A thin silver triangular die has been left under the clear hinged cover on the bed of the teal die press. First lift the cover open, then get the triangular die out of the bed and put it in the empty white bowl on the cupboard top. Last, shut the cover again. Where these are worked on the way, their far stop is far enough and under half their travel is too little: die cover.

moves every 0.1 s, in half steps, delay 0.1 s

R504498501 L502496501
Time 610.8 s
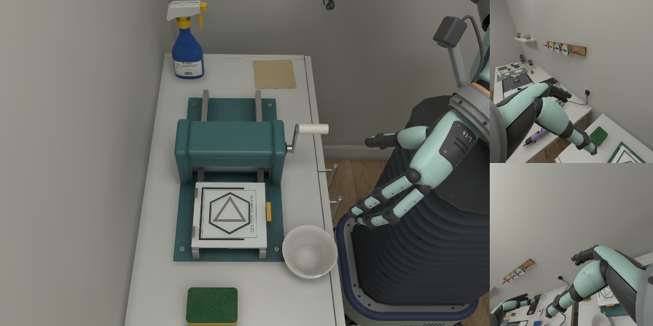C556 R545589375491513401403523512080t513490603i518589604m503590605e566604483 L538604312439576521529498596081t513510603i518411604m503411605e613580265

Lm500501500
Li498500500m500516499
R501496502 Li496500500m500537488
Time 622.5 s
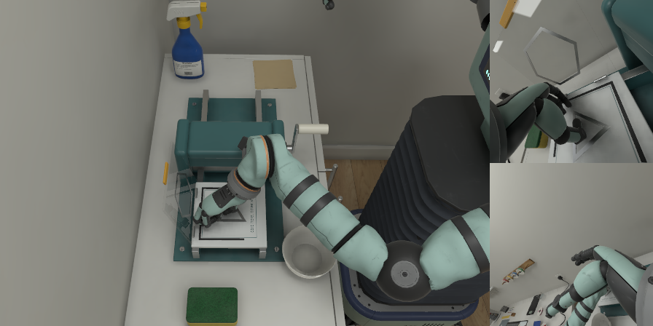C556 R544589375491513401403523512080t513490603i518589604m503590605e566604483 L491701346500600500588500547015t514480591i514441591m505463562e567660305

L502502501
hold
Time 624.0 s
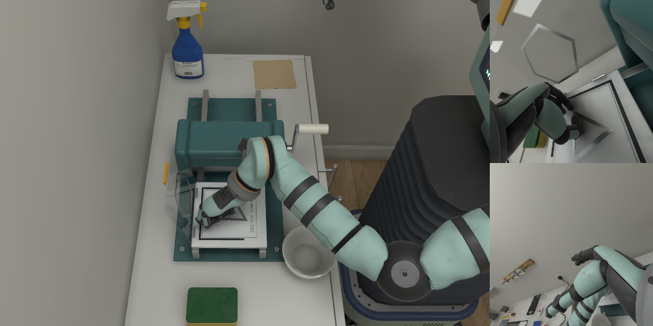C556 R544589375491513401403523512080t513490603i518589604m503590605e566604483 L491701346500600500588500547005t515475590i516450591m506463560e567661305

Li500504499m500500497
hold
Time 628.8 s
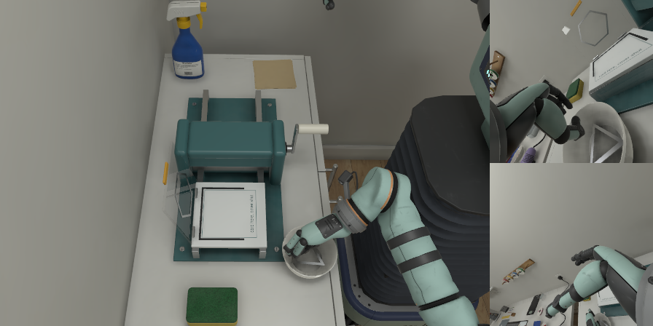C556 R545589375491513401403523512080t513490603i518589604m503590605e566604483 L528692329471595486586532540009t514476591i514445592m506464562e593668277

L431436527501526498500e445438497
L424440527501528498500i500499500e446434500
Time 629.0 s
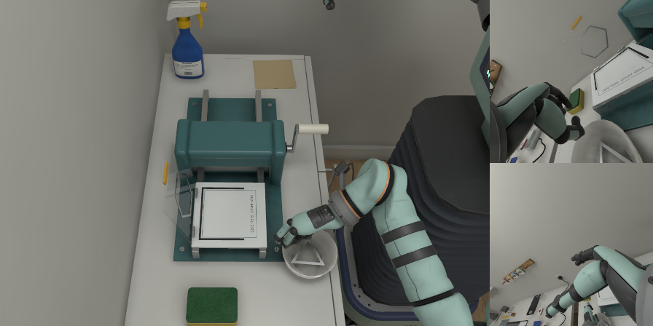C556 R544589375491513401403523512080t513490603i518589604m503590605e566604483 L523687331470595488589532534009t514476591i514445592m506464562e587662277

L422440529500530500500e453440504
L422438529502532501500t500501500
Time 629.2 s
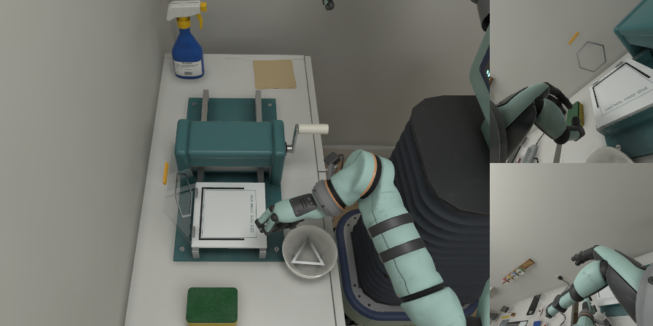C556 R544589375491513401403523512080t513490603i518589604m503590605e566604483 L514681334470595491592531524010t514477591i514444592m506463562e581655277

L424438529502532501500
L424438529502530501500t500501500i500499500
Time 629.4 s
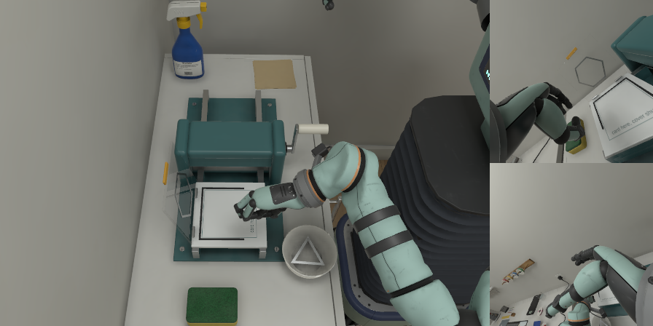C556 R544589375491513401403523512080t513490603i518589604m503590605e566604483 L505674337470595495594531513011t514477591i514444592m506463562e577650279

L422442529502530501500t500501500
L420446528502528501500
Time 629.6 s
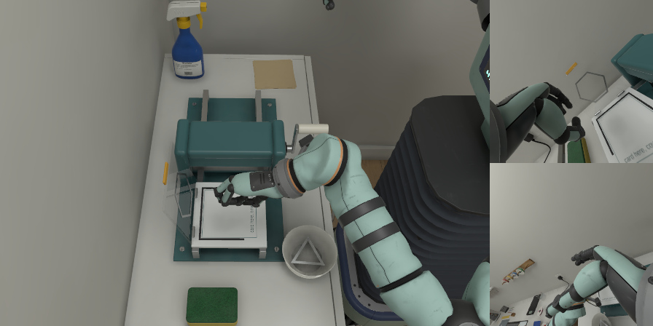C556 R544589375491513401403523512080t513490603i518589604m503590605e566604483 L496668341470595499595530502011t514478591i514443592m506463562e573645282

L418458526501522502500
L420472526501516502500
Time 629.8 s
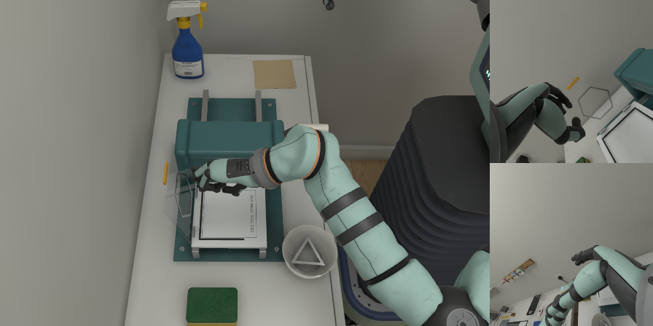C556 R544589375491513401403523512080t513490603i518589604m503590605e566604483 L487663344470595502595530493012t514478591i514443592m506463562e568642286

L423486523
L430498521499502502500
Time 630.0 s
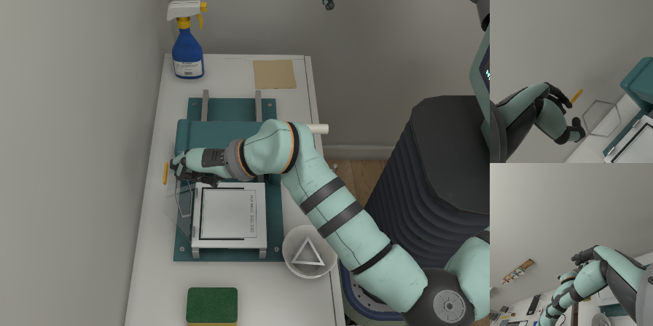C556 R544589375491513401403523512080t513490603i518589604m503590605e566604483 L476660347470595504595530488012t514478591i514443592m506463562e564640292

L453512514
L477522508
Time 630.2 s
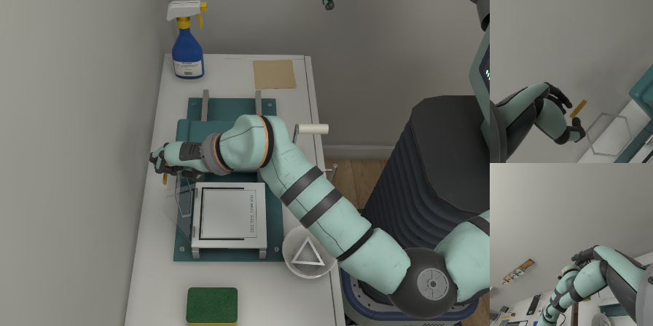C556 R544589375491513401403523512080t513490603i518589604m503590605e566604483 L470661349470595504595530488012t514478591i514443592m506463562e562640297

L495522503
L506516500
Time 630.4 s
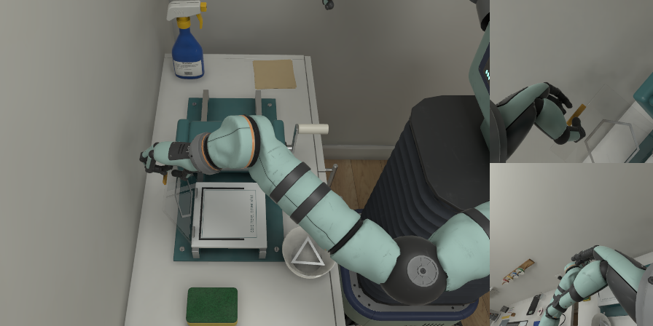C556 R544589375491513401403523512080t513490603i518589604m503590605e566604483 L468664349470595504595530488012t514478591i514443592m506463562e562641298

L507508498
L504502499
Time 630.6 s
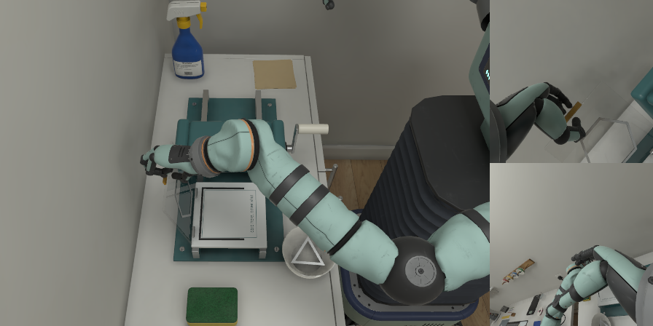C556 R544589375491513401403523512080t513490603i518589604m503590605e566604483 L469666349470595504594531488012t514478591i514443592m506463562e562642298

hold
hold
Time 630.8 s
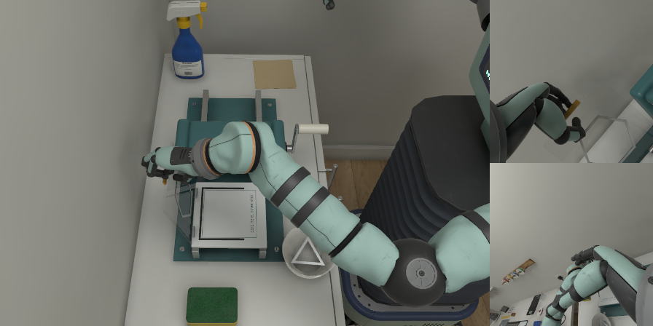C556 R544589375491513401403523512080t513490603i518589604m503590605e566604483 L469666349469595504594531488012t514478591i514443592m506463562e562642298

L521492499
L541486501501502502500e512500472
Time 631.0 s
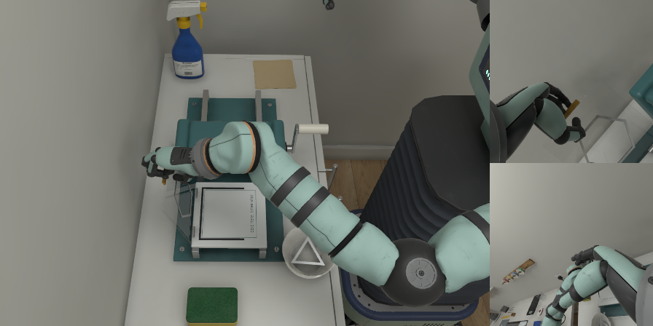C556 R544589375491513401403523512080t513490603i518589604m503590605e566604483 L470666349470595504594531488012t514478591i514443592m506463562e563642297

L556486501501502504500e519502462
L566488499501504504500
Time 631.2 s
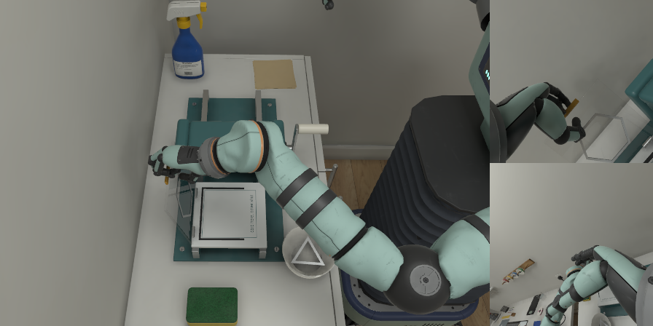C556 R544589375491513401403523512080t513490603i518589604m503590605e566604483 L475665350468595504594532487012t514478591i514443592m506463562e565642292

L572496501501504504500
L573504505501504504500
